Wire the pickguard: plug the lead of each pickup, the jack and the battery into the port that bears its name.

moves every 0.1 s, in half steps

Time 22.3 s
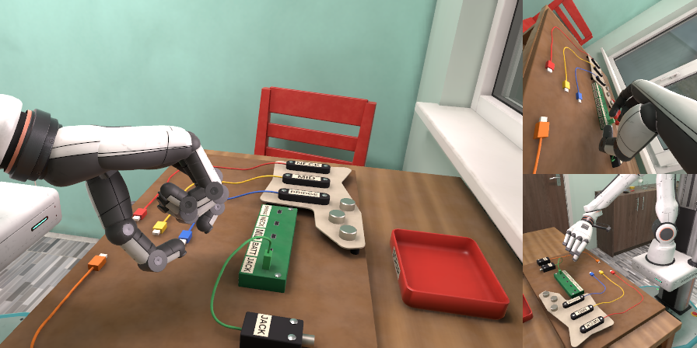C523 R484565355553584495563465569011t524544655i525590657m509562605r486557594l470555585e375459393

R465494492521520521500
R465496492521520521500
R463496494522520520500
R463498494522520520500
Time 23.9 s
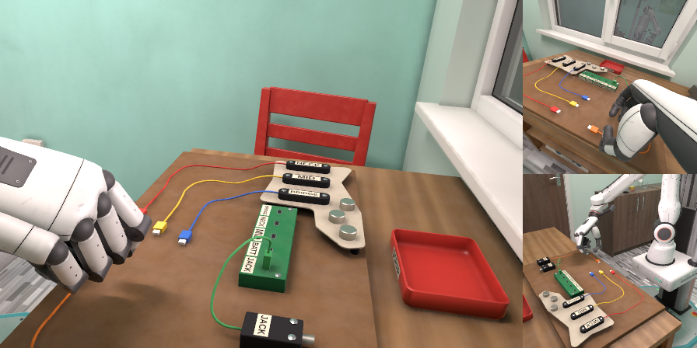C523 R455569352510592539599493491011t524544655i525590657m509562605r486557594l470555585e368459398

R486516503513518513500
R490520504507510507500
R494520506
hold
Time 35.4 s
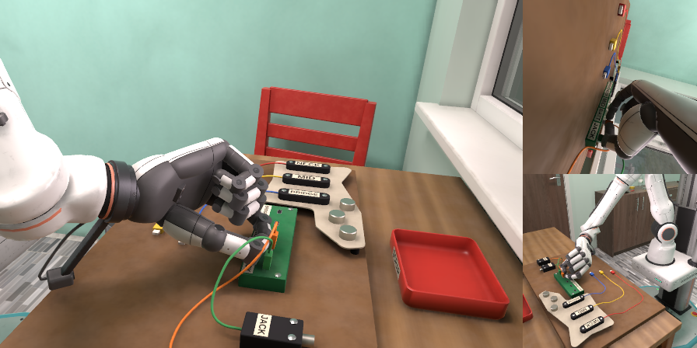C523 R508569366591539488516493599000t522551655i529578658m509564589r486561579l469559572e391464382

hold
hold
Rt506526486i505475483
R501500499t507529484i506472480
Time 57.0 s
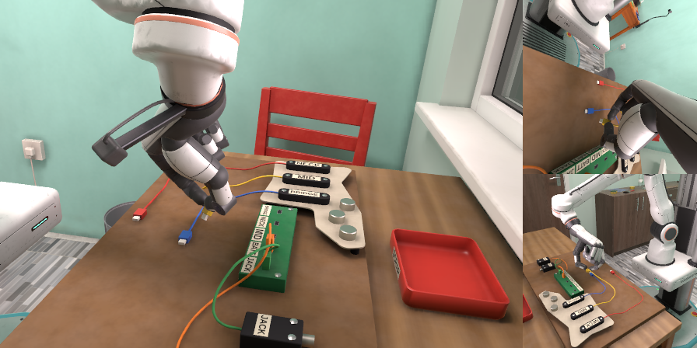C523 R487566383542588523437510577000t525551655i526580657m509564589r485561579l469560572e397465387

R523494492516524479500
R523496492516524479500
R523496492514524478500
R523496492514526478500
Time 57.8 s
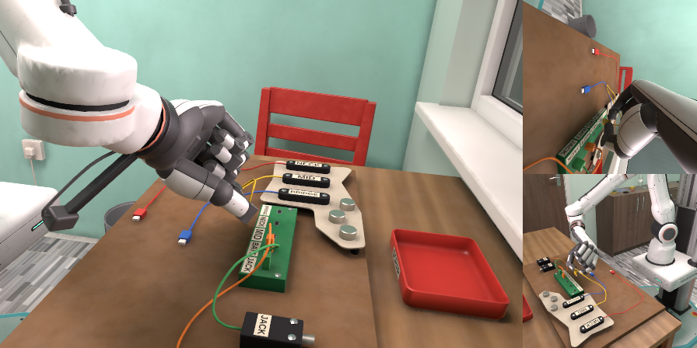C523 R500564379576563517474505596000t525551655i526580657m509564589r485561579l469560572e389463386

R520502495510528479500
R517502497509528480500
R517504497510528482500
R516504499509530480500
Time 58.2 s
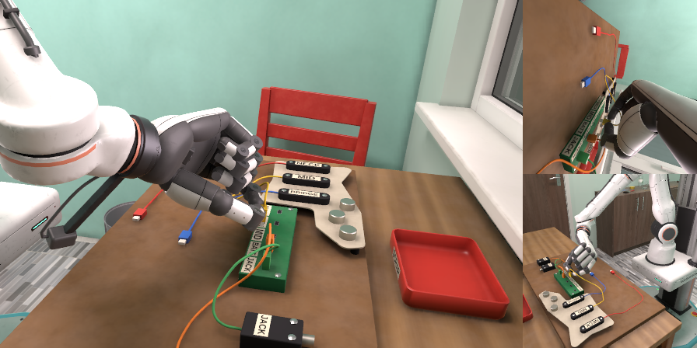C523 R506564376587549502499499600000t525551655i526580657m509564589r485561579l469560572e387462387

R514506497509528480500
R510508499506522486500
R510510499504514490500
R506506500503508494500
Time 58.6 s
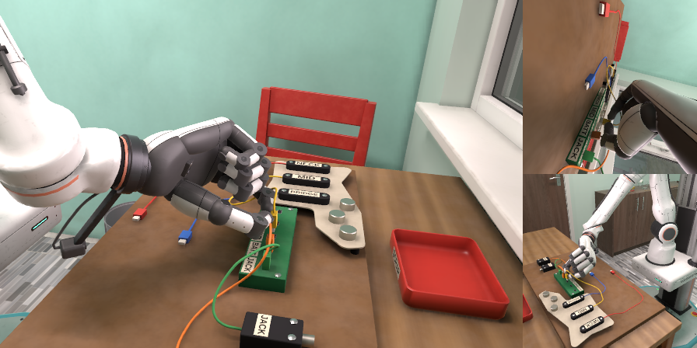C523 R509565375591540489516493599000t525551655i526580657m509564589r485561579l469560572e388462388

Rt501509496
Rt500506497i501494497
Rt500505498
Rl500500501
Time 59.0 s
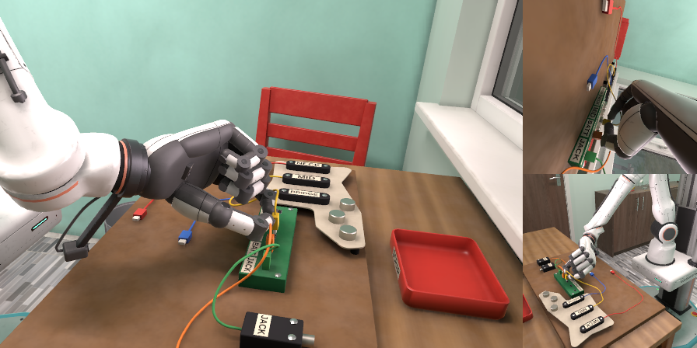C523 R509566375591539488517492598000t524550655i526580657m509564589r485561579l469560572e388462387

R497500500m500500501
R496502499i501495497r500500501l501499501
R496504499
R497506500
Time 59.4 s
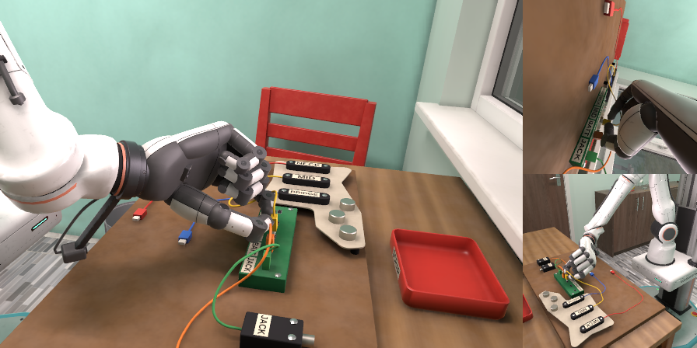C523 R509566375591539488516492598000t524550655i526580657m509564590r485561580l469559573e388462387

R499504499
R499502499
R500502500
R500502503
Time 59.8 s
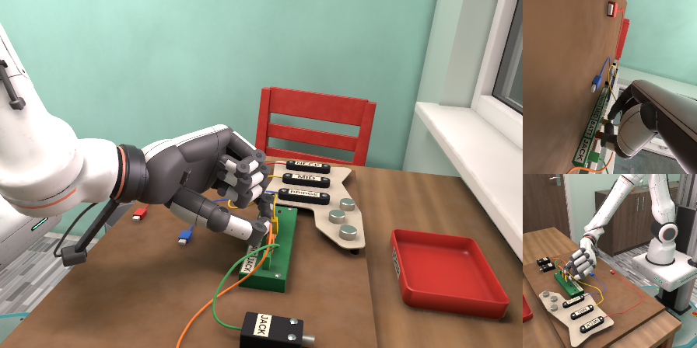C523 R509567374591539488517492598000t524550655i526580657m509564590r485561581l469559573e389463387

R500500503
R501500504
R501500504
R501500504
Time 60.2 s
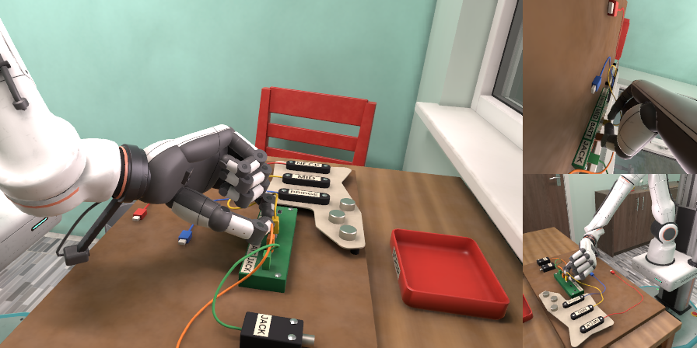C523 R509567375591539488517492598000t523550655i526580657m509564590r485561581l469559573e389463387

Rt501506497i501494497r500500499
R500500503t502507497i502493497
R499500501t502508496i502492496m500500499
R497502500t502509496i502491496l500501499
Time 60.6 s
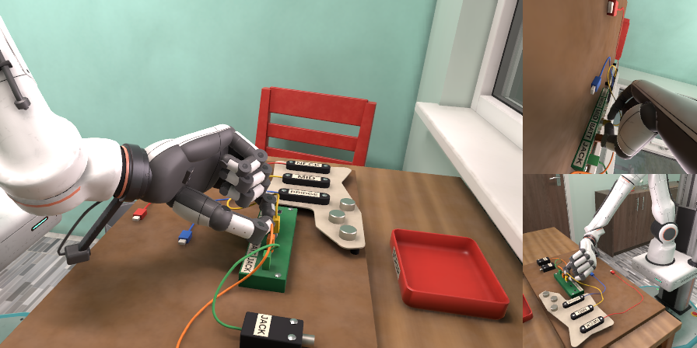C523 R509568376591539488517492598000t523550655i527579657m509564590r486561580l469559573e389463387

R497500497t501506497i500494497r500501499
R497500497t502507497
Rt501506498i500495498
hold
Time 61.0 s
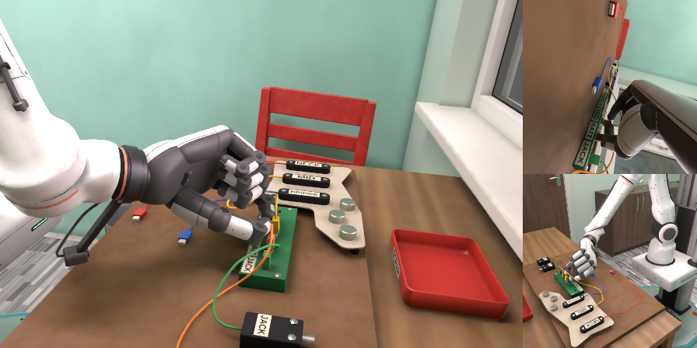C523 R509568375591539488516492598000t523550655i526579657m509564589r486561579l468560572e389463387

Ri501495497m500500501l501499501
Rr500499501
hold
hold
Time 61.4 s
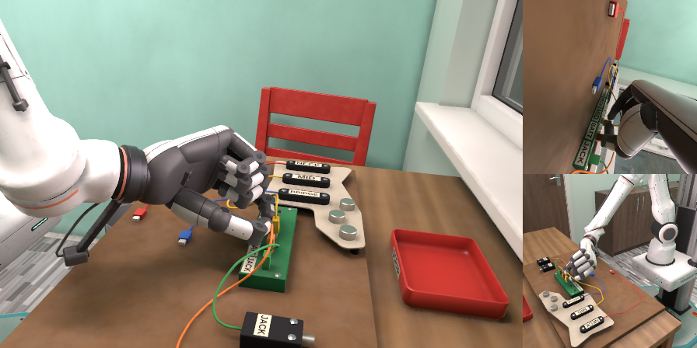C523 R509568375591539488517492598000t523550656i526579657m509564590r486561580l469559573e389463387

R497496500
hold
R496498501
R497502500
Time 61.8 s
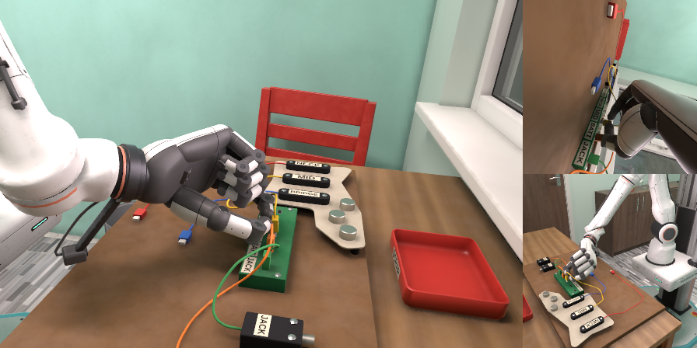C523 R509568375591539488517492598000t523550656i526579657m509564590r486560581l469559573e389463387

R497502500
R499502499
R499502499
R500502500i501494498
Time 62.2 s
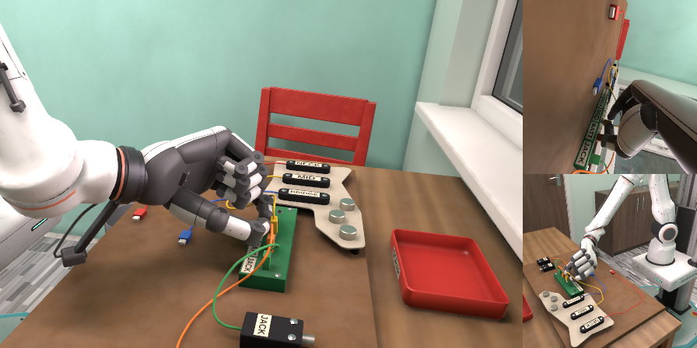C523 R508568375591539488517492598000t523550656i526579657m509564590r486560581l469559573e389463387

Rt502508496i501493497r499501499
Rt502507497i501494497
Ri501493497m500500499
Rt502509496i501492496
Rt502510495i502491495l500501499
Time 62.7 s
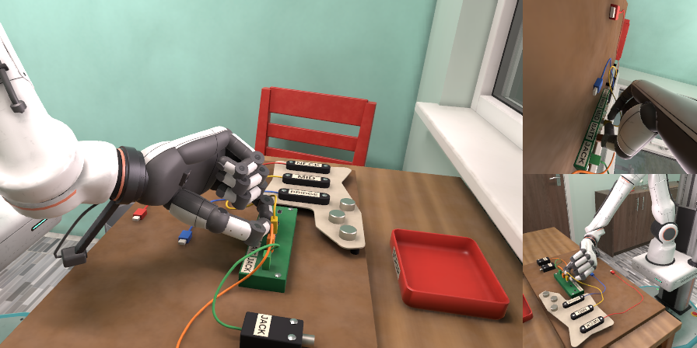C523 R508568375591539488517492598000t523550656i526579657m509564589r485561580l469559573e389463387

R499498499t502511495i502490495
hold
R499498496t502510495i501491495r500500499
R499500496t502507497i501494497
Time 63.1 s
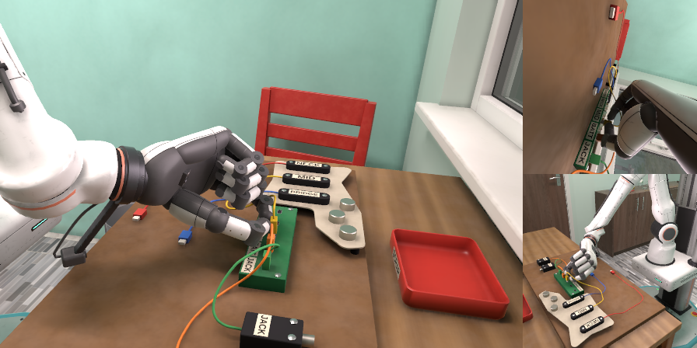C523 R508568375591539488516492598000t523550656i526579657m509564589r485561580l468560572e389463387

R500502497t501506497
R500502500m500500501r500500501l501499501
R499504501t501507497
Rt502508496i502493496r500501500
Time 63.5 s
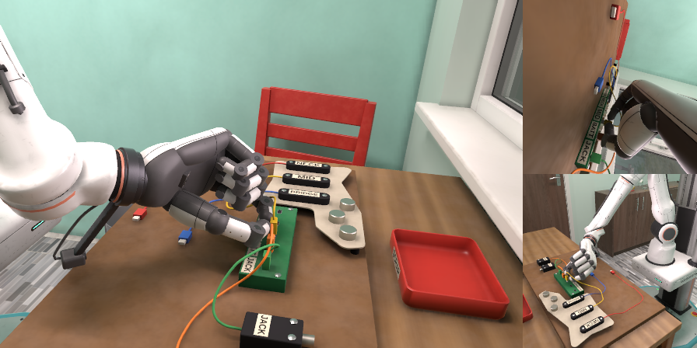C523 R508569375591539488517492598000t523550656i526579658m509564590r485561580l469559573e389463386

Rt502507497i501494497m500500499l501501500
Rt502506497r500500499
Rt502507497
Rt502506497m500500501
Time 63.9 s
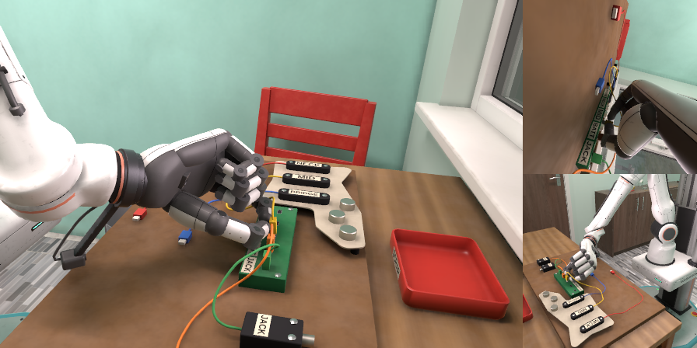C523 R508569375591539488517492598000t523550656i526579657m509564589r486561580l469560572e389463386

Rl500499500
R501500501500502500500
R503500503500504500500r500500501l501499501
R500500503500506500500
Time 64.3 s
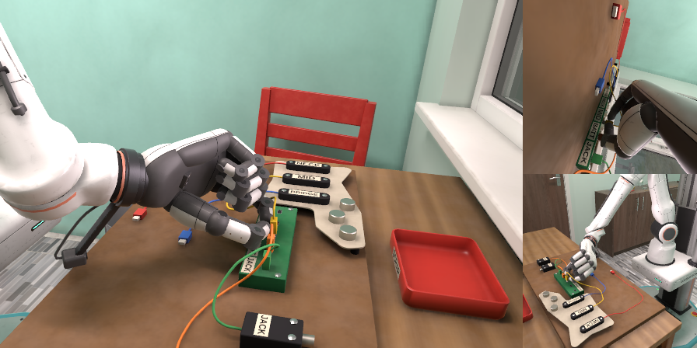C523 R509569375591539487518492598000t524550656i526579657m509564590r486561580l468559572e389463387

R500498503
hold
hold
R500500500
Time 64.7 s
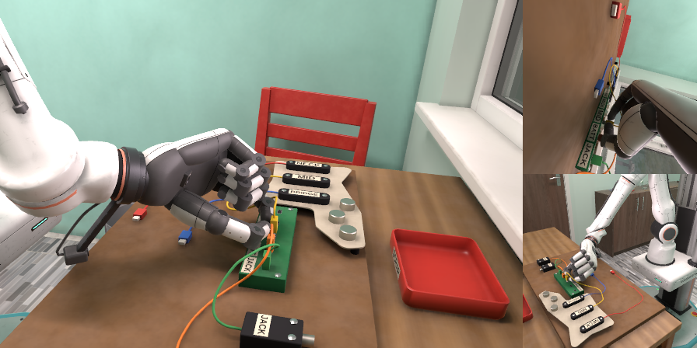C523 R509569375591539485520492598000t524550656i526579657m509564590r486561581l469559573e389463387

hold
hold
hold
R499500499
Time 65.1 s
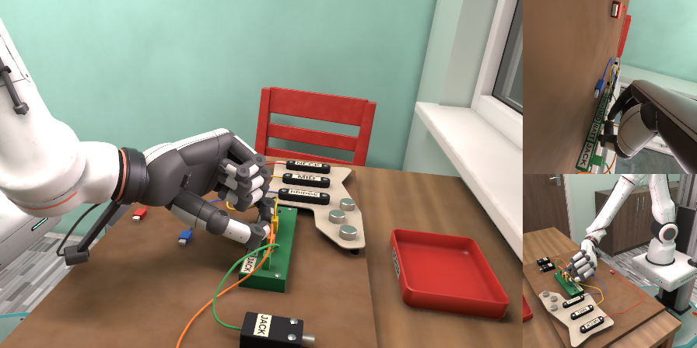C523 R509569375591539485520492598000t524550656i526579657m509564590r486561581l469559573e389463387

hold
hold
hold
R499498501t501509496i502493496m500500501
Rt501510496i502491496r500500499
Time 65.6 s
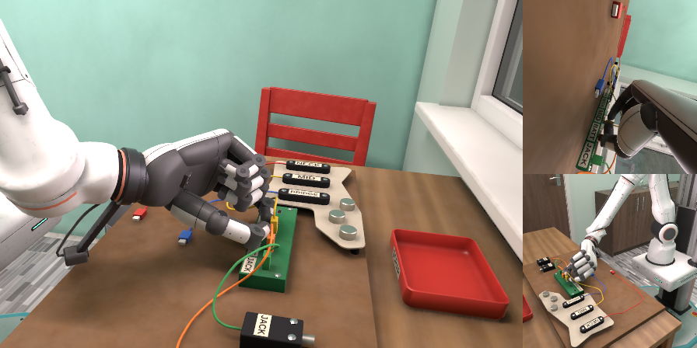C523 R509569375591539485520492598000t524550656i526579657m509564590r486561581l469559573e389463387

Rm500500499l500501499
hold
Ri501491495
hold
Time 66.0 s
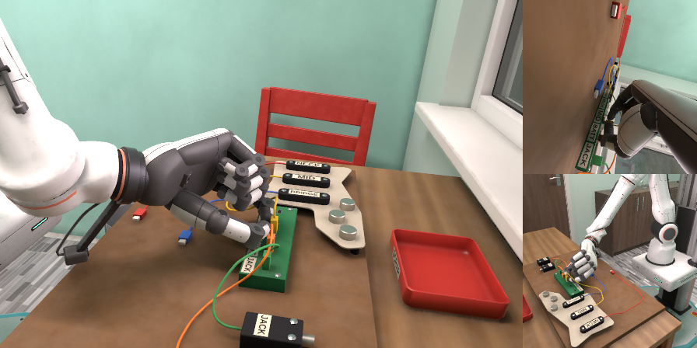C523 R509569375591539485520492598000t524550656i526579658m509564589r486561580l469560572e389463387

R500500500
hold
hold
R499500501r499501499
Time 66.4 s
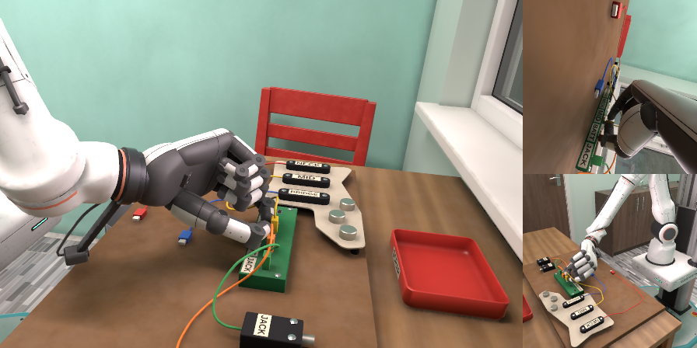C523 R509569375591539485520492598000t524550656i526579658m509564589r486561580l469560572e389463387

Rt502511495i502490495
R497502500
hold
R499502499t502512494i502489494
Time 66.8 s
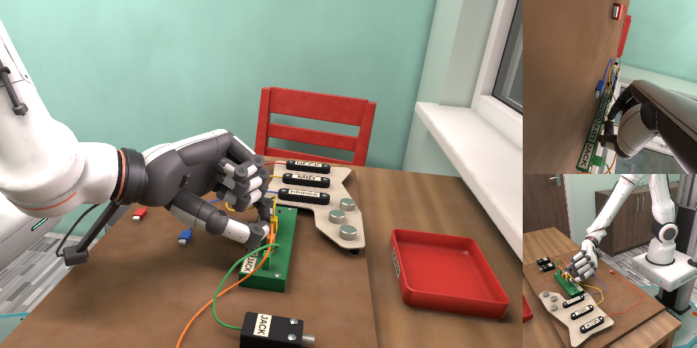C523 R509569375591539485520492598000t524550656i526579658m509564589r485562579l468560572e389463387

R500502500t502514493i502488493
R500504500t502515493i503486492
Rt502517492i503484491
Rt503519491i503483490
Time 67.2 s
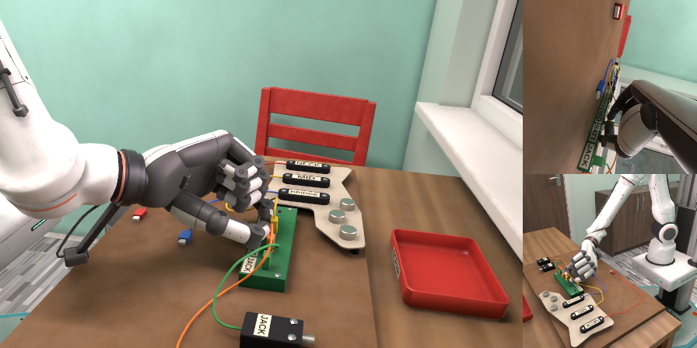C523 R509570375591539485520492598000t523551656i526579658m509564589r485562579l468560572e389463387

Rt504521489i504481488
hold
hold
R499502499t505528484i505474483
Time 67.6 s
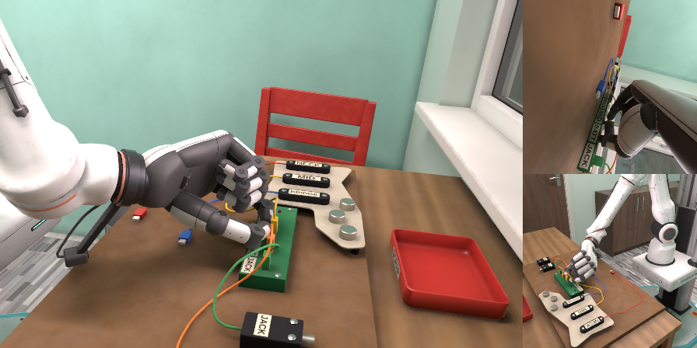C523 R509570375591539485520492598000t523551656i527579658m509564589r485562579l468560572e389463387

Rt505529482i505473481
R499504499t506530482
R499506499i506472481
hold
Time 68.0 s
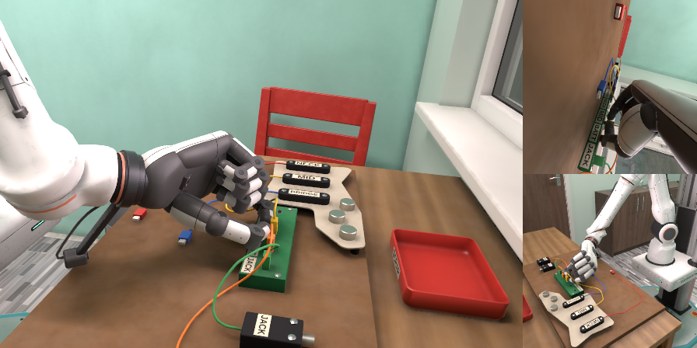C523 R509570375591539485520492598000t523551656i526579658m509564589r485562579l468560572e390463387

R499506499
hold
hold
R499506499
hold
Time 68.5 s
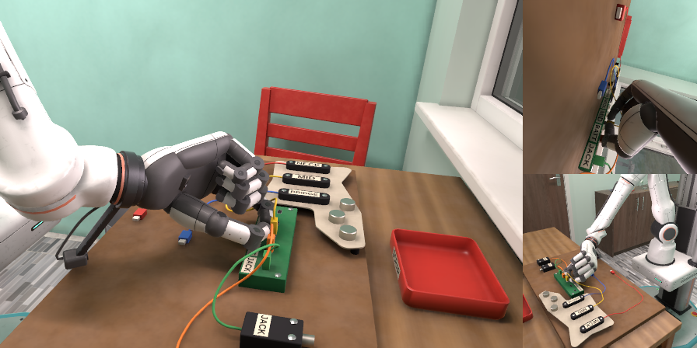C523 R508570375591539485520492598000t522551656i526579658m509564589r485562579l468560572e390463387

R499508499
hold
hold
R500504500
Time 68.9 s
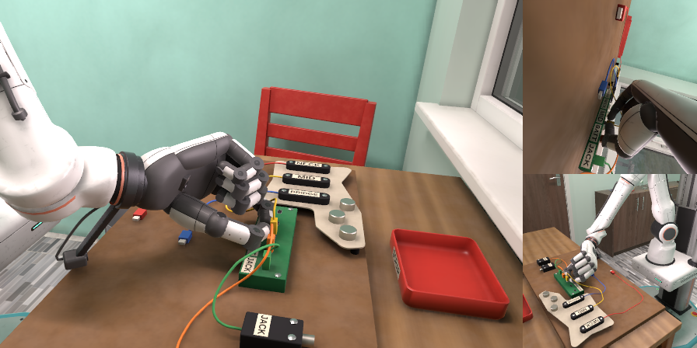C523 R508570375591539485519492598000t522551656i526579658m509564589r485562579l468560572e390463387

R500502500t505522487i504480486m500499504r500499502l501499502
Rt503506495i501496494m499499508r500498504l502497507
R500500500500500503500t502494499i499508498m500496512r501496512l502495509
R500496500501498516500t502493500i498511500m500498511l501498509
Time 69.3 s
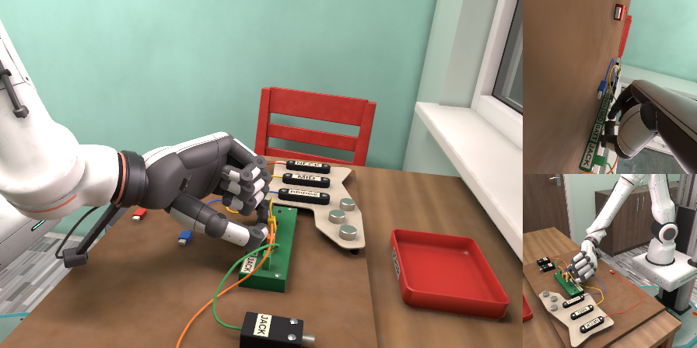C523 R509570375590540485520492598000t523551654i526580655m509561597r486559585l470556578e389463387

R501490501502498528500t502492500i498511501m500500508l500499505
R503484500502498534500t500496500i499504501r500500503
R503486500502498537500t500499500r500500502l500500502
R506488500504498538500m500501501
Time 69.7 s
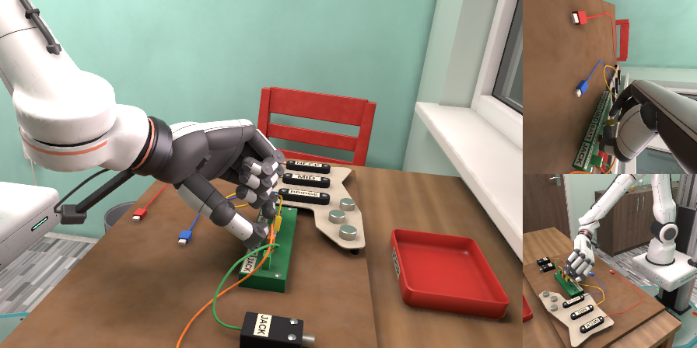C523 R509569376576563488519496598011t524543655i525590657m509561605r486557593l469555584e386461390

R506490500504498535500t500501500
R506490497504498535500
R507492499504498535500
R508494500502498537500
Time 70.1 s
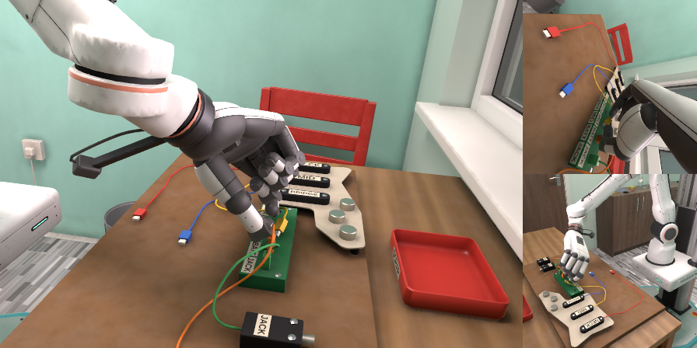C523 R510568376560579490519498598010t524544655i525590657m509562605r486557593l469555585e389462389

R508496500504498538500
R510496499504500535500
R510496496504500533500
R504498499503500520500
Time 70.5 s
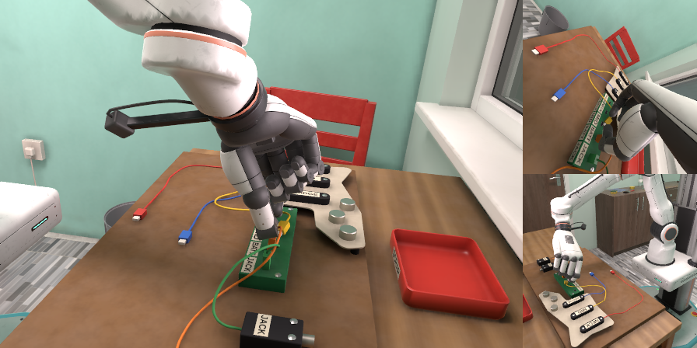C523 R511568376534594494518500598010t525545654i525590657m509562605r486557593l469555585e399466386

Rt499500500
R499498501500500500500
Rt498500500
R500498500
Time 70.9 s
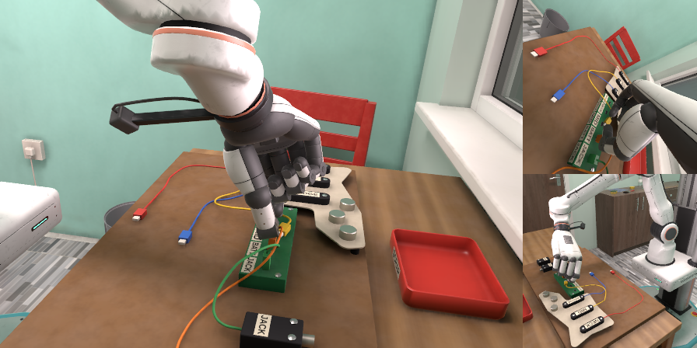C523 R511568376533594493518500598010t525544655i525590657m509562605r486557593l469555585e400467386

Rt498500500
hold
hold
R500490500e501492499
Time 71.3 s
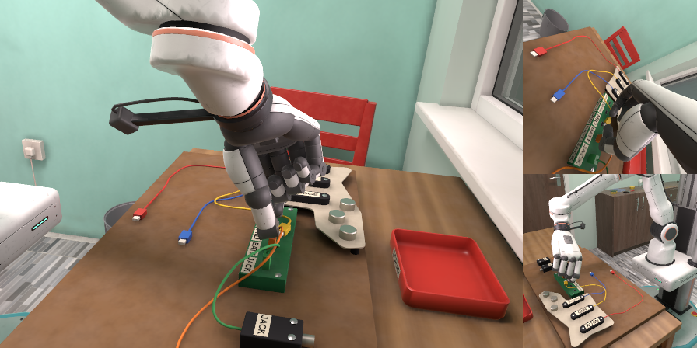C523 R511568376534594494518500598010t525544655i525590657m509562605r486557593l469555585e400467386

R500476500t498499500e501478499
R499460499e500464500
R497450500e499458501
R497446500t501500500e499456501
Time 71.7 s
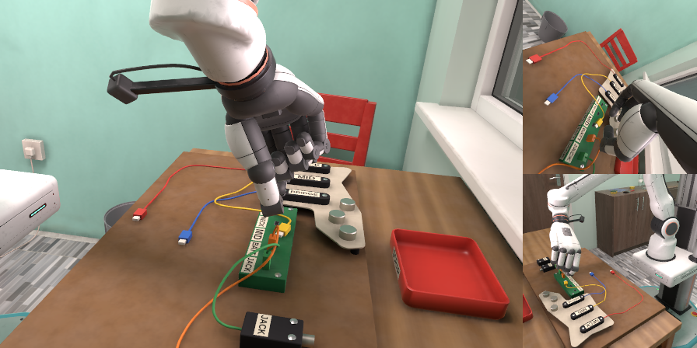C523 R511559376534594494518500598011t523544655i525590657m509562605r486557593l469555585e400460386

R497454500e500458500
R497458500e500460500
R497462500e500462500
R499466501e503462500
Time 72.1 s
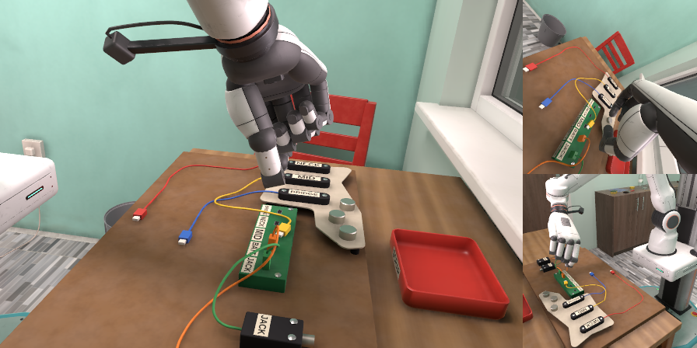C523 R511550376534594494518500598011t524544655i525590657m509562605r486557593l469555585e400451386

R499480501e506470497
hold
hold
hold
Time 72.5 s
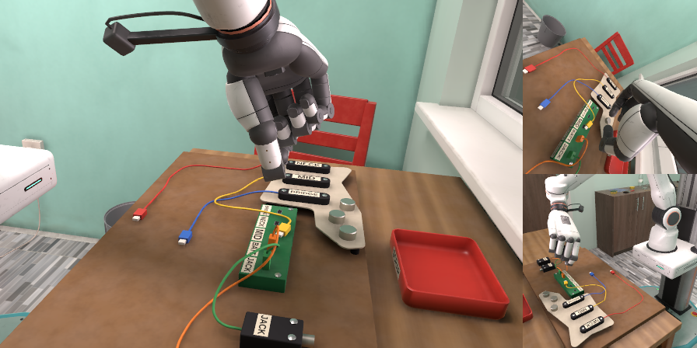C523 R511549376533594494518500598011t524544655i525590657m509562605r486557593l469555585e401447386

hold
hold
B504500500
B516500500
B529500500
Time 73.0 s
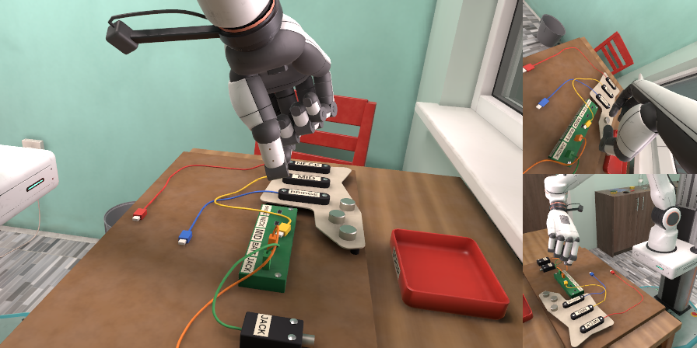C523 R512548376534594494518500598011t524544655i525590657m509562605r486557593l469555585e403447386

B534500500
R501500499 B526500500
hold
hold
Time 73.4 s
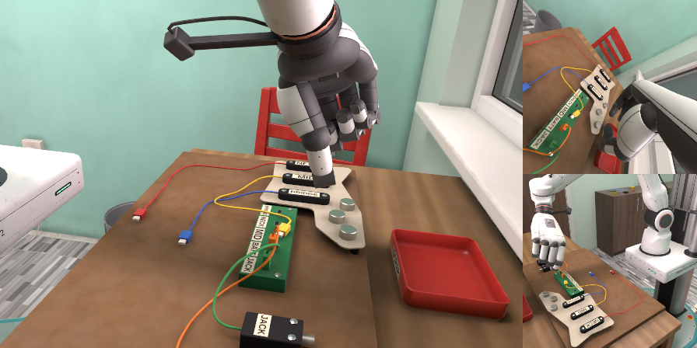C523 R525549374533594494518500598011t524544655i525590657m509562605r486557593l469555585e414447384

hold
hold
hold
hold
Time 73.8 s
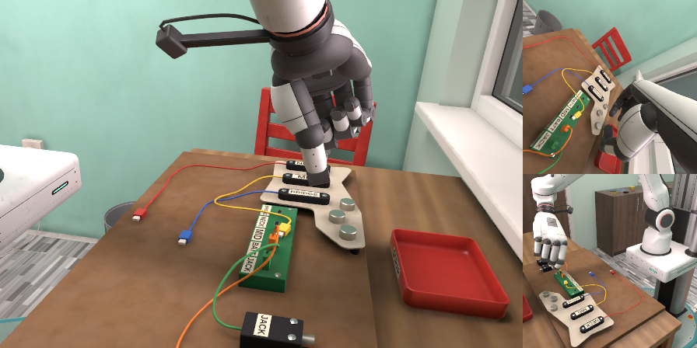C523 R523548374534594494518500598011t524544655i525590657m509562605r486557593l469555585e413447384

hold
R493500501498488507500
R489504503497474514500
R489508506497470517500
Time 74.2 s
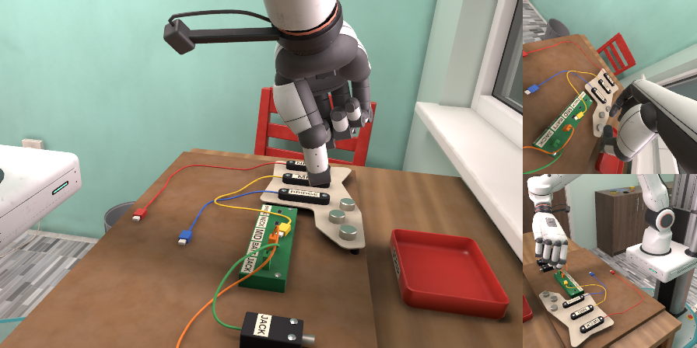C523 R523549374531595495512502599011t524544655i525590657m509562605r486557593l469555585e417449383

R489508506497470520500
R489508508496472518500
R490510510496472518500
R490510510496472518500
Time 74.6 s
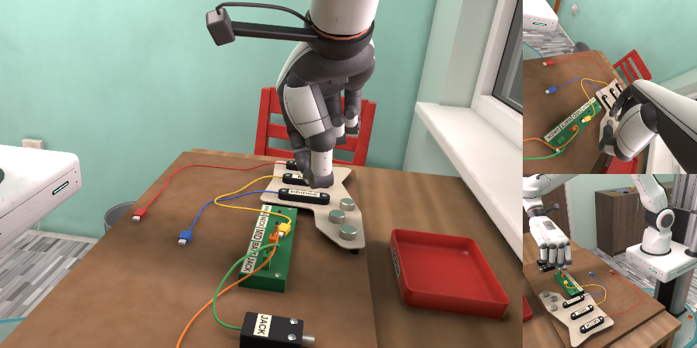C523 R519552376517599498486505599011t524544655i525590657m509562605r486557593l469555585e426454381

R493512510494472520500
R496512510493472518500
R496512513491472517500
R496514513491472517500
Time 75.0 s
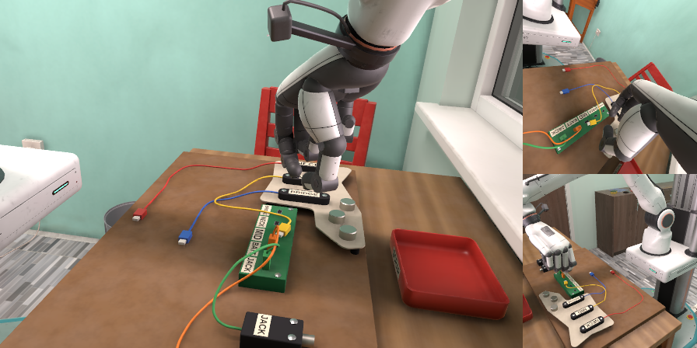C523 R518555379504600494464507593011t524544655i525590657m509562605r486557593l469555585e436461382

R496514513493472518500
R497516511490472518500
R497516511488472517500
R496516513491472517500
